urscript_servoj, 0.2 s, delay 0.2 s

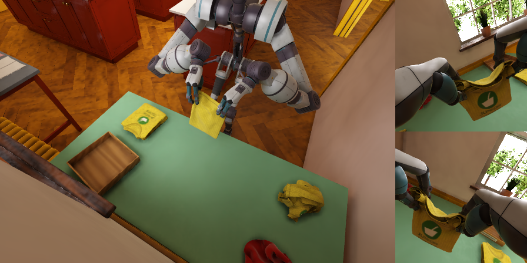R joints 67 26 -47 134 14 -96 61, 633 29 283, 33 23 -91, 93 4 35, 0, tips 20 43 154, 32 63 155, 6 63 154. L joints 50 47 -20 137 35 -78 48, 637 177 282, 32 -24 -92, -93 8 -35, 5, tips 22 -43 154, 30 -69 155, 5 -66 154. Torso joints 485. Base. Camera 1232 350 974, -51 -26 -82, -48 88 2
servoj([1.1731, 0.4478, -0.8234, 2.3330, 0.2492, -1.6735, 1.0675]) # right
rq_move(255) # right
set_thumb([0.020, 0.043, 0.154]) # right
set_index([0.032, 0.063, 0.155]) # right
set_middle([0.006, 0.063, 0.154]) # right
servoj([0.8734, 0.8253, -0.3502, 2.3880, 0.6187, -1.3646, 0.8311]) # left
rq_move(245) # left
set_thumb([0.022, -0.043, 0.154]) # left
set_index([0.030, -0.069, 0.155]) # left
set_middle([0.005, -0.066, 0.154]) # left
set_torso([0.485])
set_base([0.000, 0.000, 0.0000])

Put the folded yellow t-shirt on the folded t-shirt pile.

servoj([1.1537, 0.4885, -0.7838, 2.3519, 0.2906, -1.6584, 1.0587]) # right
set_thumb([0.024, 0.067, 0.146]) # right
set_index([0.029, 0.047, 0.149]) # right
set_middle([0.006, 0.057, 0.152]) # right
servoj([0.9138, 0.7816, -0.3938, 2.3882, 0.5970, -1.4138, 0.8444]) # left
rq_move(255) # left
set_thumb([0.024, -0.066, 0.146]) # left
set_index([0.029, -0.055, 0.150]) # left
set_middle([0.006, -0.060, 0.152]) # left
